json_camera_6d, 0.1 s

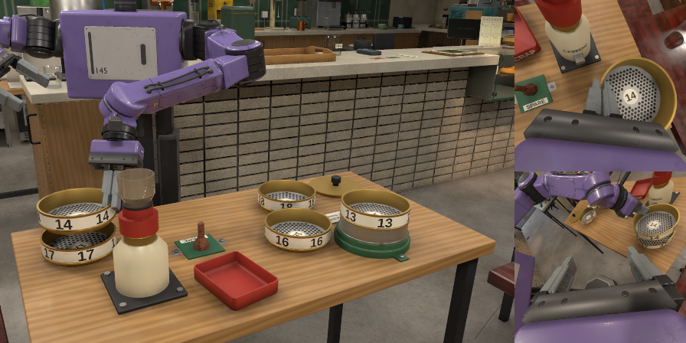R -493 -174 1076, 84 52 17, -22 61 -76, 94. L -282 61 958, -3 96 -29, -100 -2 1, 6. Base. Camera 491, 2 -94 -34
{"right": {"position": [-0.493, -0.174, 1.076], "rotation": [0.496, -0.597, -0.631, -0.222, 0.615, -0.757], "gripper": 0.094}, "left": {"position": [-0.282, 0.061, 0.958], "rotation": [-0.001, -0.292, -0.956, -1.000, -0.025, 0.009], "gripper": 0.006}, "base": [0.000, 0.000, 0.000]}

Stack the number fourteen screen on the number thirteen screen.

{"right": {"position": [-0.493, -0.174, 1.077], "rotation": [0.496, -0.597, -0.630, -0.222, 0.614, -0.757], "gripper": 0.094}, "left": {"position": [-0.244, 0.042, 0.972], "rotation": [0.045, -0.294, -0.955, -0.999, -0.015, -0.043], "gripper": 0.000}, "base": [0.000, 0.000, 0.000]}
